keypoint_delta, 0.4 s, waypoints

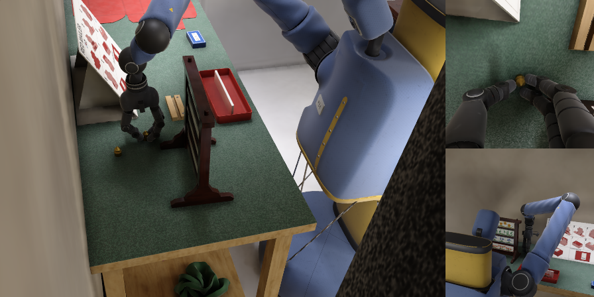R -178 982 1139, 8 100 2, 96 -9 28, 11, tips 0 -19 177, 15 18 178, -15 11 178. Base. Camera 1010, 4 67 74, 100 -6 0

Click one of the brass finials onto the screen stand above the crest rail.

R500497500510500503489502497t500513494i500490497m500490496 B500500500
